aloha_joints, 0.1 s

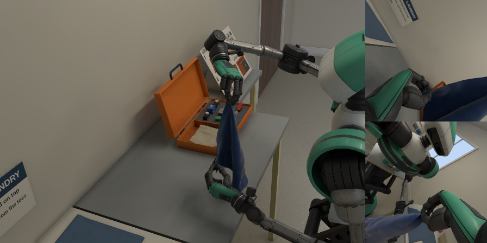R joints 104 32 -74 78 147 -95 -91, 431 -24 1187, -2 42 -91, -82 51 25, 0, tips 16 43 122, 23 55 124, 6 54 123, -10 43 56, -22 42 51. L joints -15 3 -13 115 126 -15 -28, 460 37 950, 44 -86 26, -89 -46 0, 0, tips 17 -43 122, 23 -56 124, 6 -54 124, -10 -43 56, -22 -42 51. Torso joints 259. Base. Camera 30 1117 1838, 39 -76 -51, -91 -42 -6
[-0.261, 0.049, -0.229, 1.999, 2.207, -0.254, -0.485, 0.00, 0.017, -0.043, 0.122, 0.023, -0.056, 0.124, 0.006, -0.054, 0.124, -0.010, -0.043, 0.056, -0.022, -0.042, 0.051, 1.817, 0.556, -1.287, 1.356, 2.564, -1.662, -1.596, 0.00, 0.016, 0.043, 0.122, 0.023, 0.055, 0.124, 0.006, 0.054, 0.123, -0.010, 0.043, 0.056, -0.022, 0.042, 0.051, 0.259, 0.000, 0.000, 0.000]

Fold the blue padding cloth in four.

[-0.186, 0.289, -0.265, 2.031, 2.230, -0.201, -0.318, 0.00, 0.017, -0.051, 0.119, 0.022, -0.051, 0.123, 0.005, -0.050, 0.122, -0.010, -0.043, 0.055, -0.021, -0.042, 0.051, 1.799, 0.584, -1.276, 1.364, 2.556, -1.666, -1.628, 0.00, 0.017, 0.051, 0.119, 0.022, 0.050, 0.122, 0.005, 0.051, 0.122, -0.010, 0.044, 0.056, -0.021, 0.042, 0.051, 0.259, 0.000, 0.000, 0.000]
